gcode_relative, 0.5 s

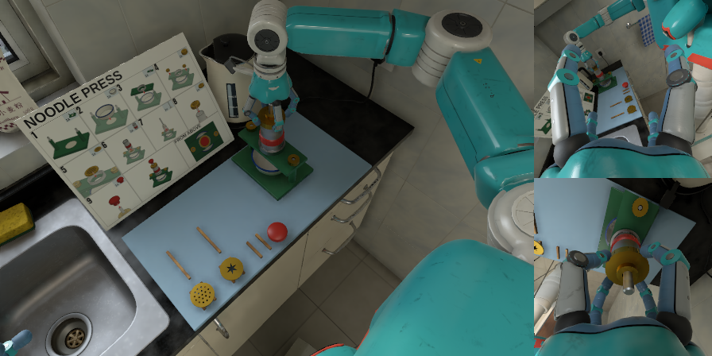R 508 -370 198, -1 -1 -100, -51 -86 1, 53, tips 0 -30 123, 38 0 123, 0 36 123, -29 0 123. L 364 188 342, -22 -97 -14, -93 16 34, 126, tips 0 73 123, 73 0 123, 0 -73 123, -73 0 123. Base. Camera 158 40 771, 37 -41 -83, -76 -65 -1

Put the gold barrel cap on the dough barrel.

T1 G91 G1 X0.9 Y-1.0 Z0.1 A0.2 B0.1 C44.9 S78.8
T1 M100 (thumb) 0.0 -17.6 0.9
T1 M100 (index) 14.0 -0.5 0.8
T1 M100 (middle) -0.5 15.4 1.0
T1 M100 (ring) -20.9 -0.5 1.2
